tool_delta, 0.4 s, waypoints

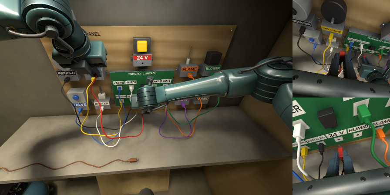R -12 354 437, -8 70 71, 100 3 8, 12. L -165 159 362, -6 77 64, 100 1 9, 12. Base. Head 0 35. Camera 478, 0 58 81, 100 0 0

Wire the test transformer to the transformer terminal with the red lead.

R508501512499501499488 L500500500500500500488 B500500500
